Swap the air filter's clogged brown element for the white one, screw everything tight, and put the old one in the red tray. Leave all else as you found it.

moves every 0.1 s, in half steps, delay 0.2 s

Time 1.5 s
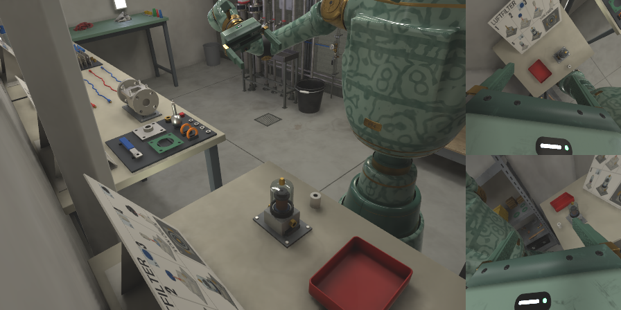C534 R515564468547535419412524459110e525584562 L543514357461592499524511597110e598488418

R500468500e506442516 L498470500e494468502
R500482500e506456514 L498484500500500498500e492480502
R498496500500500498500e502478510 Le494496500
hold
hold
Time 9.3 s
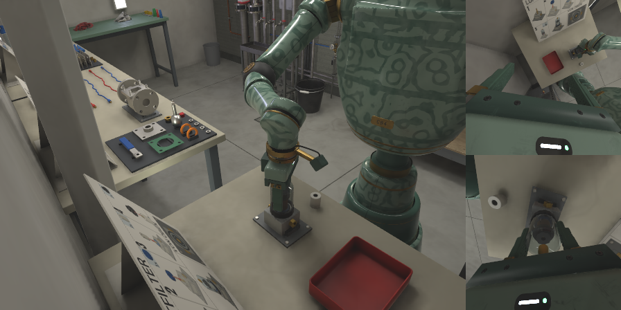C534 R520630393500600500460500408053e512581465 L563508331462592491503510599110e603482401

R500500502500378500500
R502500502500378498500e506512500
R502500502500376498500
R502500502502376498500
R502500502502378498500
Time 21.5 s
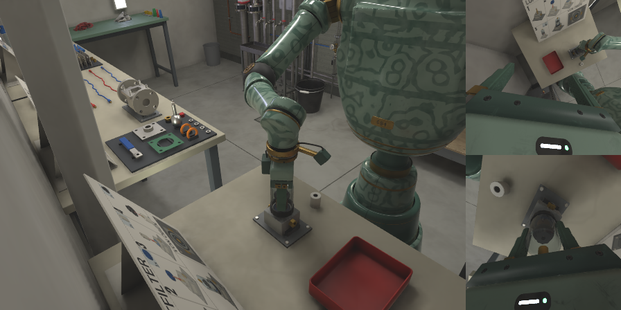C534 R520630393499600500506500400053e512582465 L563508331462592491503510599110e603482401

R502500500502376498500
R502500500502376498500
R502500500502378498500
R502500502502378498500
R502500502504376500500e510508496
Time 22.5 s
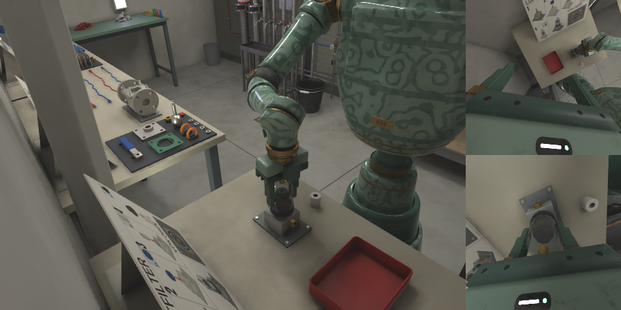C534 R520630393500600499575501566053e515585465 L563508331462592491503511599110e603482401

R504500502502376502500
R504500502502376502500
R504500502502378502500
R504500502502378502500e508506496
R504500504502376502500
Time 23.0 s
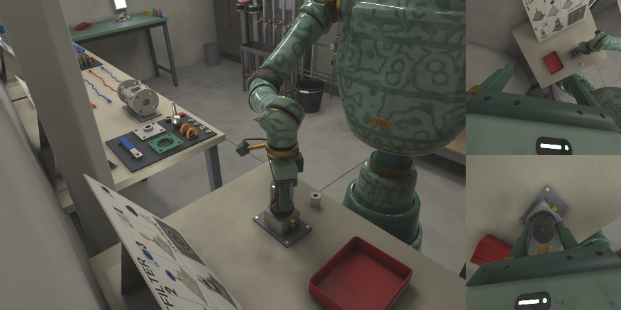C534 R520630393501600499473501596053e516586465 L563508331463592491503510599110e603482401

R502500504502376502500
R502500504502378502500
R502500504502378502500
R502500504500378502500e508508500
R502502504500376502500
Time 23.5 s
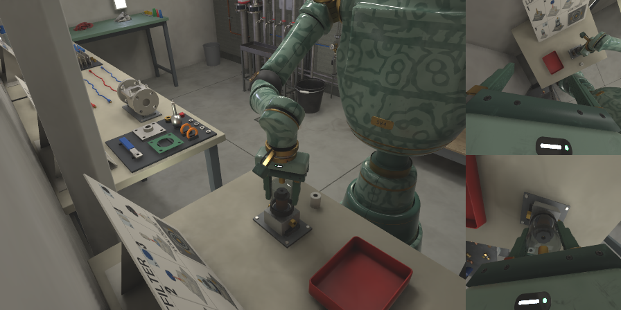C534 R520630393501600499402501518053e517587465 L563508331462592491503510599110e603482401

R502502504500384502513
R502502504500426500500
R500500502500480502500
R500498500500544502500
R500498498500594502500e502500498
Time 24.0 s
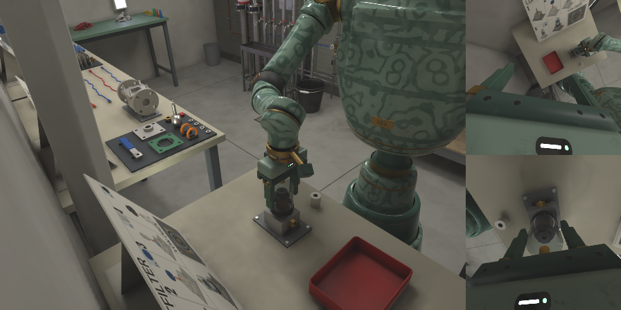C534 R520630393500600500424500435066e518588465 L563508331462592491503511599110e603482401

R500498500500618500500
R502498500498622500500
R500498500498624502500
R500500500500624502500
R500500500500622500500e500498500
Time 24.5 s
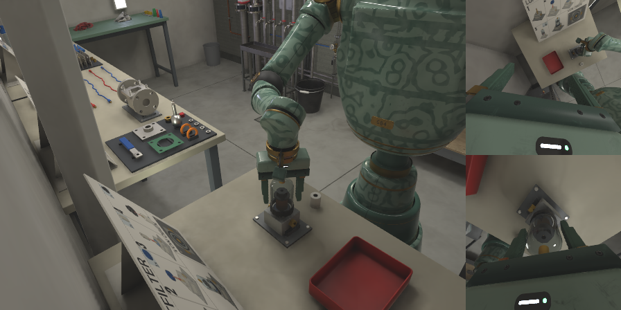C534 R520630393500600499402500519066e517587465 L563508331462592491503511599110e603482401

R500498502500622500500
R502498502500622500500
R500500500500622502500
R500500500500622502500e498498500
R500498500500614500478
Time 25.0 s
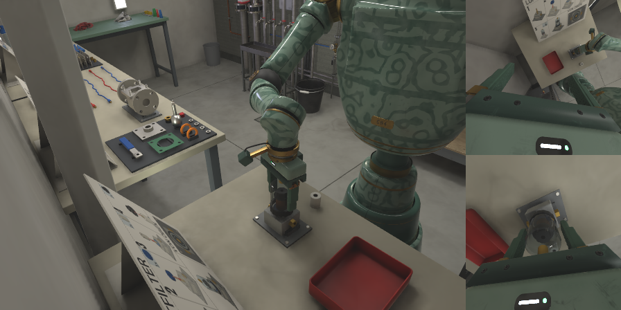C534 R520630393500600500474500597066e516586465 L563508331462592491503511599110e603482401

R502498500500574500500
hold
hold
hold
hold
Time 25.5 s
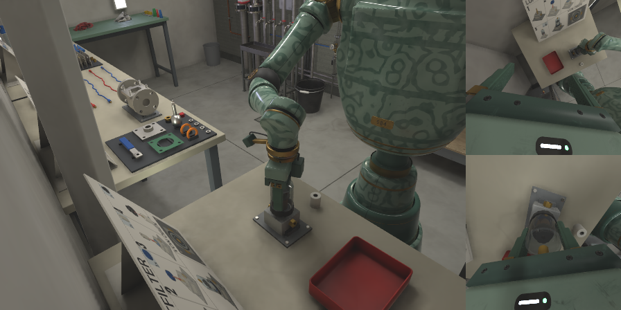C534 R520630393500600500539500592053e516585465 L563508331462592491503511599110e603482401

R502498502500450500500
R502498502500400500500
R502498502500380500500e506508500
R502498502500378500500
R502498502500376498500
R502498502500376498500
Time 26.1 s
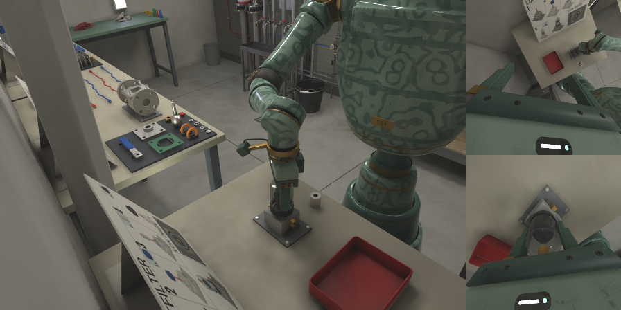C534 R520630393500600500473500596053e516587465 L563508331463592491503510599110e603482401

R502498502502376498500e506506500
R502498502502376498500
R502498502502378498500
R502496502502378498500
R502494502502378500500
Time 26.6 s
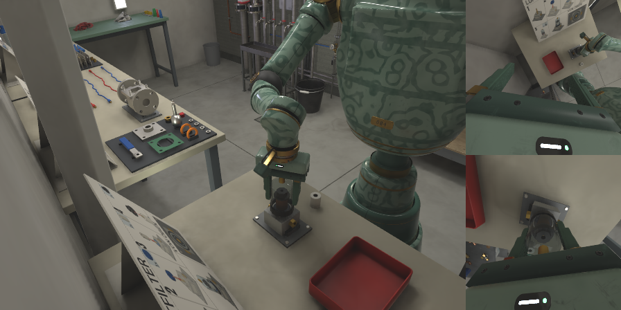C534 R520630393499600499401500517053e517588465 L563508331463592491503510599110e603482401

R502492502502384500500e506502496
R502492502502426500500
hold
R502500502502496500500
hold
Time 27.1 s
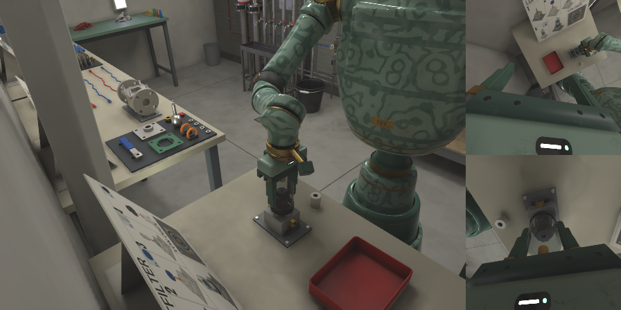C534 R520629393500600499424499435053e518588465 L563508331462592491503511599110e603482401

hold
R500492500500502500500
R500480500500506498500
R500458500500524500500
R500442500500546500500
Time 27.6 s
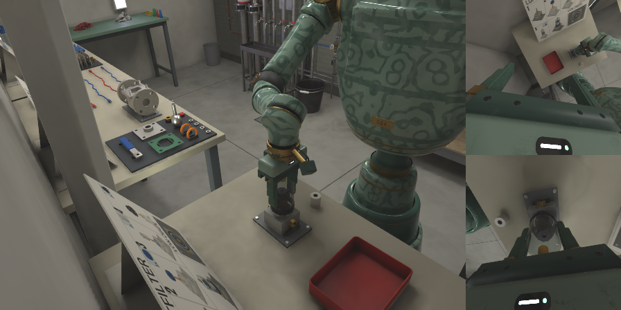C534 R520628393500600500424500435053e517587464 L563508331462592491503510599110e603482401

R496432498500574500500
R486434496500596500500
R464450487500606500500
R441470479500608500500
R425490472500608500500e498470480
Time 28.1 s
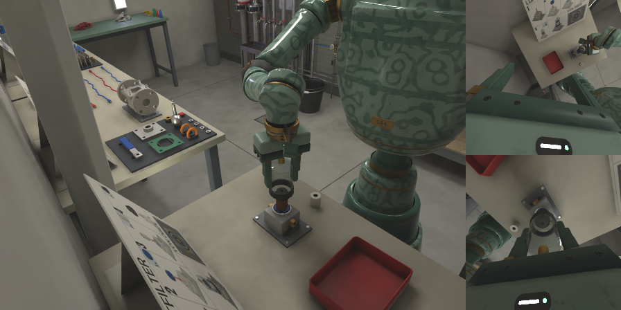C534 R518613392499600500401499490053e509574462 L563508331462592491503511599110e603482401

R417510470498608502500
R423536472498610502500
R435558478498610504500
R456578485500608504500
R476590493500606504500
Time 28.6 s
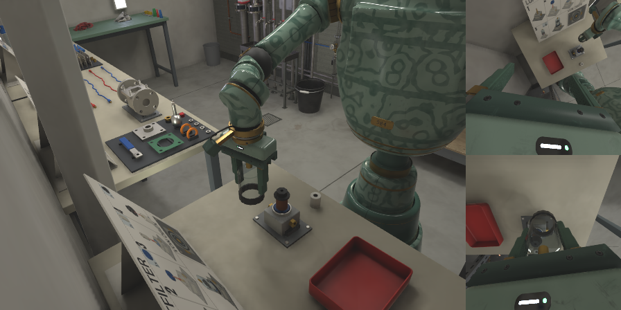C534 R499616385501600500438500578053e511569455 L563508331462592491503511599110e603482401

R490594496498600502500
R496590500498590502500
R500570502498564502500
R502550502500538502500
R502530500500516502500
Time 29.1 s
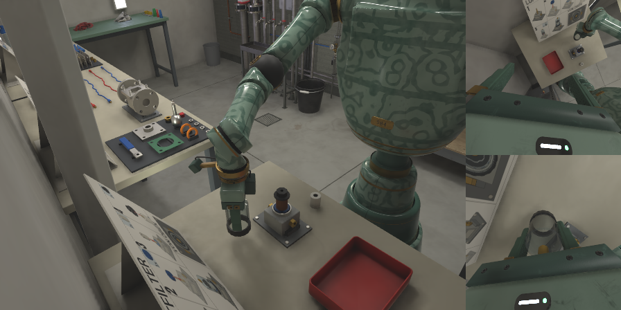C534 R494638383501600500522500598053e518574451 L563508331462592491503511599110e603482401

R502516500
R502506500500500500500
hold
hold
hold
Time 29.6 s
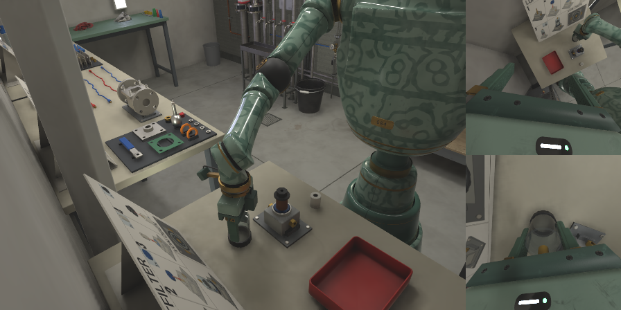C534 R494644383500600500533500594053e521574449 L563508331462592491503511599110e603482401

R500498500
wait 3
R502500502500500500523
hold
hold
R500498500
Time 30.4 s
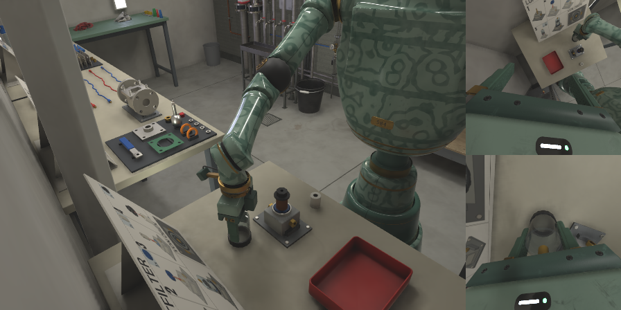C534 R494644383500600500533500595074e520574449 L563508331462592491503511599110e603482401

hold
R502492500500508500500
R502484500500518500494
R502464500498544500500
R500440500500574500496
R500424502500598500500
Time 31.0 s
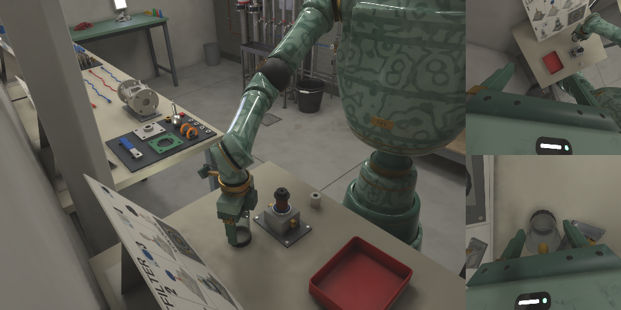C534 R494642383500600500542500591070e519574451 L563508331462592491503510599110e603482401

R502416502500610500496
R508414504500614500500
R516416506500616500495e476476511
R528420509500616500500
R540424515500614500496
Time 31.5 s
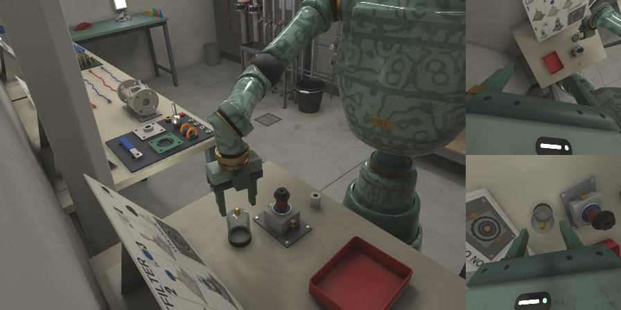C534 R495621383500600499598500521057e513571454 L563508331462592491503510599110e603482401

R555440521500612498500
R565458524500614498496
R571490526502616498500
R571524526502618498497
R561552523500616498500
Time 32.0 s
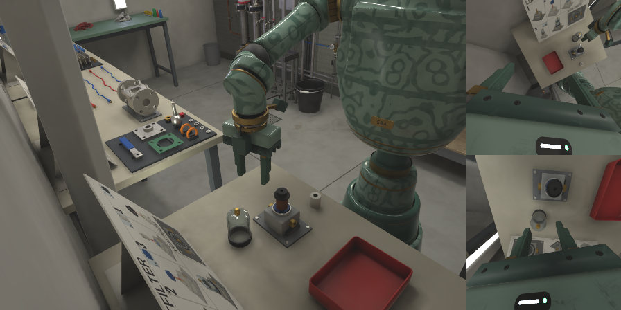C534 R507606388499600499568500427049e506565461 L563508331462592491503510599110e603482401

R548568519500614498500e500526516
R532568513500598498500e506532512
R518558508500574498500
R508538502500544500500
R502520500500520500469
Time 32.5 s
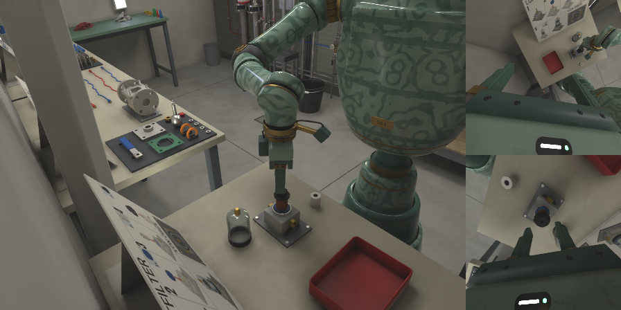C534 R520620393500600500478500402046e506571464 L563508331462592491503510599110e603482401

R502508502
R500504502
hold
hold
hold
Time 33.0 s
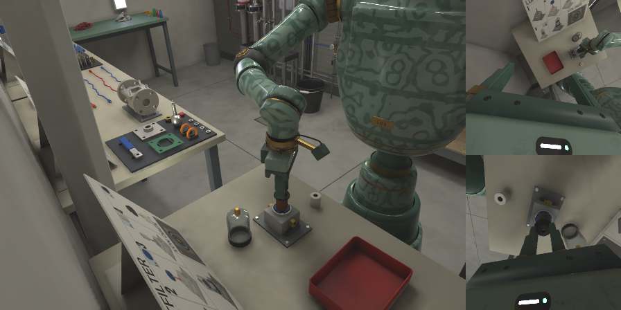C534 R520624393500600500464500407024e507572464 L563508331462592491503511599110e603482401

R500500502500450500500
R500500502500400500500
R500500502500378500500
R500500502500376500500e510520502
R500500502500376500500
R500500502500378498500
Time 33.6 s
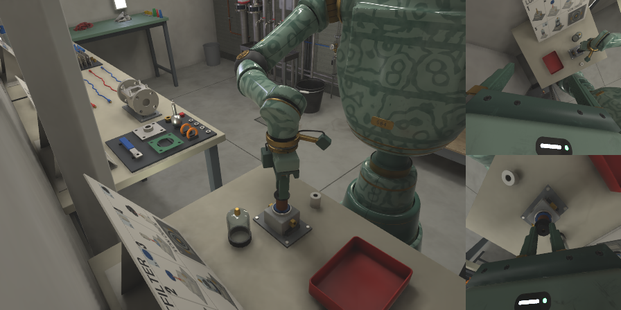C534 R520624393500600500531500405024e508575465 L563508331462592491503510599110e603482401

R500500502502378498500
R500500502502378500500e510516500
R500500502500378500500
R500500502500378500500
R500500502500376500500
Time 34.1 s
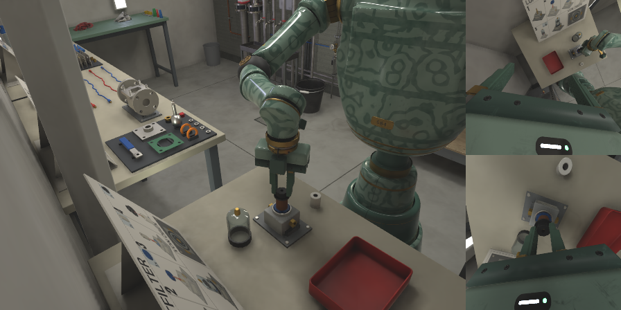C534 R520624393500600500599500486024e510578465 L563508331462592491503510599110e603482401

R500500502502376500500e512514498
R500500502502378500500
R500500502502378500500
R500500502500378500500
R502500502502378498500e512514498
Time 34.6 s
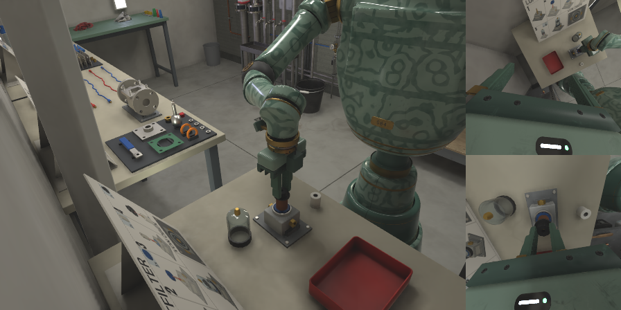C534 R520624393500600500556501583024e512581465 L563508331462592491503510599110e603482401

R502500502502378500500
R502500502502376500500
R502500502502376500500
R502500502502378500500e514514498
R502500502502378500500
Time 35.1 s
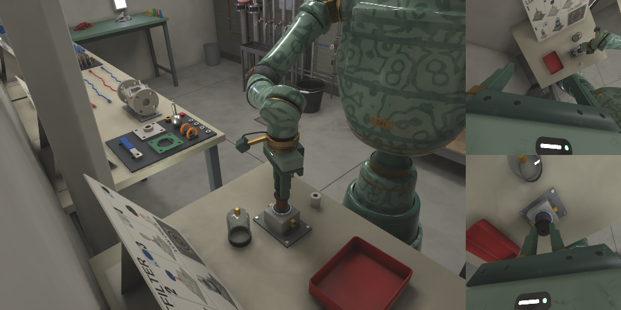C534 R520624393500600500450500587024e515584464 L563508331462592491503510599110e603482401

R502500502502378498500
R502500502500376498500
R502500502500376498500e514514500
R502500502500378500500
R502500502500386500518
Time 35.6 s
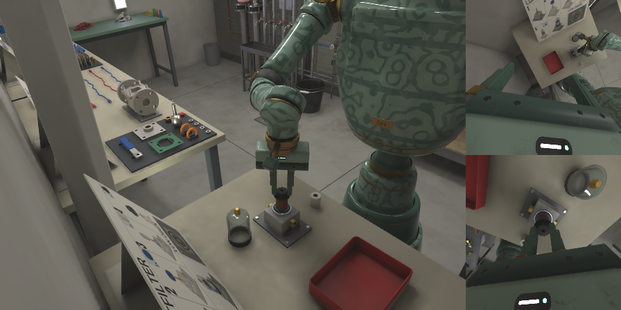C534 R520624393500600500400500493024e518587464 L563508331462592491503510599110e603482401

R502500502500426500500
R502500502500478500500
R500500500500544500500
R500500500500594500500e496494500
R500498500500618500500
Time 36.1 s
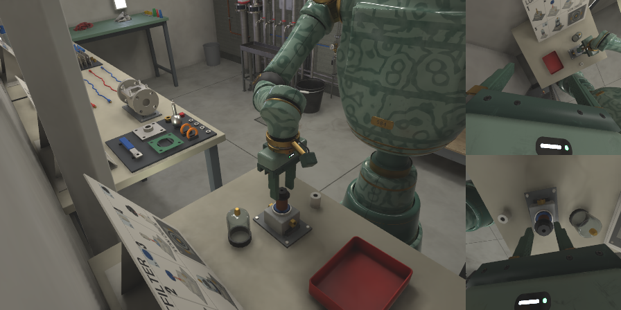C534 R520624393500600500422500437042e518588464 L563508331462592491503511599110e603482401

R500498500500624502500
R500498502500624502500
R500500502500622500500e492494502
R500498500498622500500
R502500500500622502500
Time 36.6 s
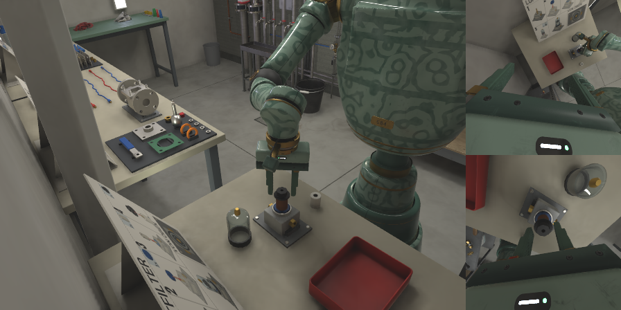C534 R520624393500600500408500538042e516585464 L563508331462592491503510599110e603482401

R500498500500622502500
R500498500500622500500e492492502
R500498500498624500500
R502500502500624500500
R500500502500622500500
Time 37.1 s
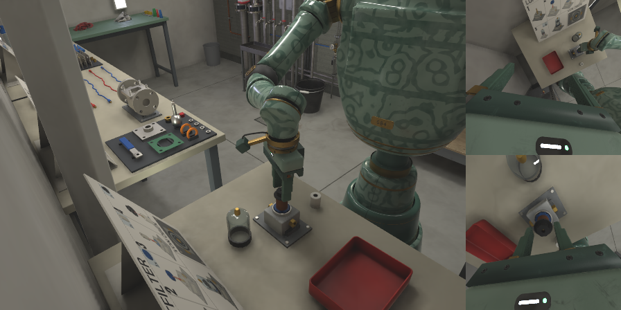C534 R520624393500600500493500600042e513583464 L563508331462592491503511599110e603482401

R500498500500622502500e492490500
R500498500500622502500
R502498500500622500500
R500498500498622500500
R500500502498622500500e494490502
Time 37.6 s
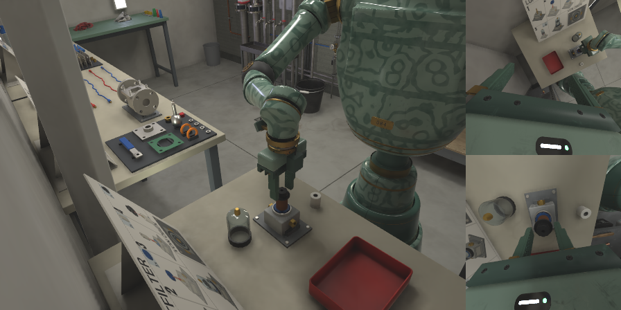C534 R520624393499600500587500550042e511579464 L563508331462592491503510599110e603482401

R500498502500622500500
R502500502500622500500
R500500500500622500500
R500498500498622500500e492490500
R500498500498624500500
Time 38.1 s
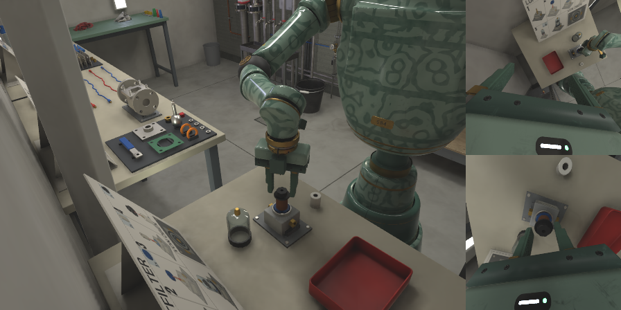C534 R520624393500600500583500444042e508575465 L563508331462592491503511599110e603482401

R502498502500624500500
R500498500500622500500
R500498500500614500473e496490498
R500500500500572500500
R502500500500528500500
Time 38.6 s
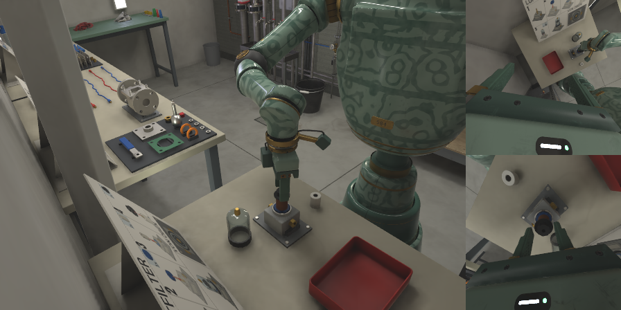C534 R520624393500600500486500401041e507572465 L563508331462592491503511599110e603482401

hold
hold
hold
R500500500500450500500
R500500500500400500500
